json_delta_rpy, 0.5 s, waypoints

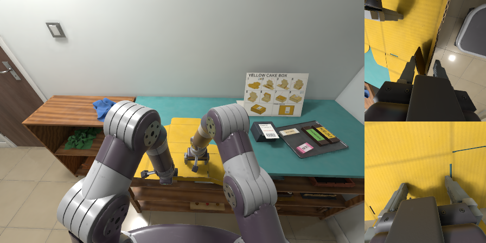R 476 -56 817, 18 0 -98, 2 -100 0, 94. L 372 79 851, 31 1 -95, -95 0 -31, 45. Base. Camera 22 2 1546, 72 2 -69, 3 -100 0

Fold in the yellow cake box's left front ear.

{"right": {"position": {"x": -1.6, "y": -0.7, "z": -11.5}, "rotation": {"roll": 0.1, "pitch": 0.2, "yaw": 0.3}}, "left": {"position": {"x": -11.6, "y": -2.8, "z": -3.4}, "rotation": {"roll": -0.5, "pitch": -0.2, "yaw": 0.1}, "grip": 0.15}, "base": {"forward": 0.0, "left": -0.1, "turn_left": 0.0}}
